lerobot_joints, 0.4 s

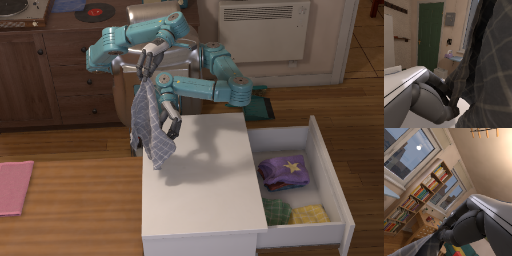R joints 147 -15 -89 45 50 -111 73, 562 -18 632, 48 -38 -79, 62 -49 61, 0, tips 16 39 125, 21 50 126, 4 47 126. L joints 106 20 -84 123 32 -109 153, 542 23 356, 65 -45 -61, -64 -75 -14, 12, tips 15 -33 124, 21 -61 125, 4 -59 125. Torso joints 241. Base. Camera 1961 87 1600, -76 2 -65, 5 100 -2
{"right_j1.pos": 146.7, "right_j2.pos": -15.3, "right_j3.pos": -89.3, "right_j4.pos": 45.0, "right_j5.pos": 50.4, "right_j6.pos": -110.9, "right_j7.pos": 72.9, "right_grip.pos": 0, "right_thumb_x.pos": 15.7, "right_thumb_y.pos": 38.7, "right_thumb_z.pos": 125.1, "right_index_x.pos": 21.4, "right_index_y.pos": 50.5, "right_index_z.pos": 125.7, "right_middle_x.pos": 3.6, "right_middle_y.pos": 47.1, "right_middle_z.pos": 125.6, "left_j1.pos": 105.5, "left_j2.pos": 19.7, "left_j3.pos": -84.3, "left_j4.pos": 122.7, "left_j5.pos": 32.0, "left_j6.pos": -109.3, "left_j7.pos": 153.2, "left_grip.pos": 13, "left_thumb_x.pos": 15.2, "left_thumb_y.pos": -32.8, "left_thumb_z.pos": 124.3, "left_index_x.pos": 21.0, "left_index_y.pos": -61.1, "left_index_z.pos": 125.2, "left_middle_x.pos": 3.9, "left_middle_y.pos": -58.8, "left_middle_z.pos": 125.4, "t1.pos": 241.4, "forward.pos": 0.0, "left.pos": 0.0, "turn_left.pos": 0.0}

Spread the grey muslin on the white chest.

{"right_j1.pos": 146.7, "right_j2.pos": -15.4, "right_j3.pos": -89.3, "right_j4.pos": 45.0, "right_j5.pos": 50.4, "right_j6.pos": -110.9, "right_j7.pos": 72.9, "right_grip.pos": 0, "right_thumb_x.pos": 16.0, "right_thumb_y.pos": 47.9, "right_thumb_z.pos": 122.6, "right_index_x.pos": 20.5, "right_index_y.pos": 43.8, "right_index_z.pos": 123.8, "right_middle_x.pos": 4.0, "right_middle_y.pos": 44.5, "right_middle_z.pos": 124.3, "left_j1.pos": 105.5, "left_j2.pos": 20.3, "left_j3.pos": -84.3, "left_j4.pos": 122.9, "left_j5.pos": 31.9, "left_j6.pos": -109.0, "left_j7.pos": 153.0, "left_grip.pos": 0, "left_thumb_x.pos": 15.3, "left_thumb_y.pos": -39.4, "left_thumb_z.pos": 124.3, "left_index_x.pos": 21.0, "left_index_y.pos": -53.6, "left_index_z.pos": 125.2, "left_middle_x.pos": 3.9, "left_middle_y.pos": -50.7, "left_middle_z.pos": 125.5, "t1.pos": 241.4, "forward.pos": 0.0, "left.pos": 0.2, "turn_left.pos": 0.0}
